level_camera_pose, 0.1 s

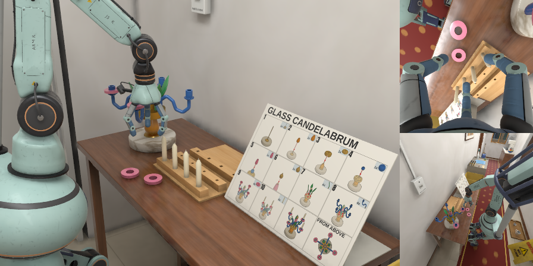R -167 505 1279, -2 100 2, 83 0 56, 76, tips 0 -46 146, 40 23 147, -40 23 146. Base. Camera 669, 0 38 93, 100 1 0
R458626570498600502583500556076t500500500i500500500m500500500 B500500500

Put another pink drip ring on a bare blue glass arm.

R460639565499600501586500551076
